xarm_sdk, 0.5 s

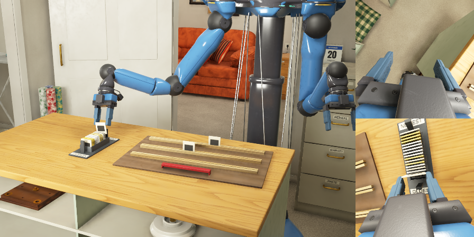R 518 -613 92, 44 7 -89, -10 -99 -13, 49. L 411 344 147, 45 17 -88, 36 -93 0, 94. Base. Camera 1998 205 629, -91 -30 -30, -31 95 1
right.set_servo_cartesian([518.2, -613.4, 91.9, -171.8, -25.5, -9.5])
right.set_gripper_position(445)
left.set_servo_cartesian([410.8, 343.6, 146.8, 179.9, -28.4, 21.0])
left.set_gripper_position(850)
base.move(0.0, 0.0, 0.0)

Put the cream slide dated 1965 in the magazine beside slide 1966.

right.set_servo_cartesian([518.1, -614.6, 59.6, -177.5, -25.8, -7.0])
right.set_gripper_position(400)
base.move(0.2, -0.1, 0.0)
